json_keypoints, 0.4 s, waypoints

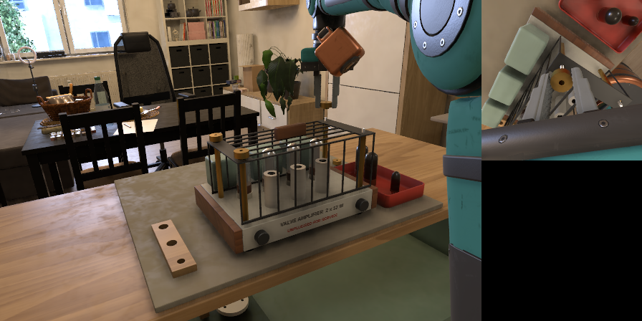R 541 -524 240, 0 0 -100, -90 -43 0, 26. Camera 146 176 399, 65 -67 -35, -73 -68 -6
{"arm": {"points": [540.8, -524.3, 360.5, 561.7, -514.2, 240.5, 520.3, -533.8, 240.4]}}

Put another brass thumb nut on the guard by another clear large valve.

{"arm": {"points": [540.8, -524.0, 339.8, 550.1, -519.5, 219.9, 532.0, -528.1, 219.8]}}
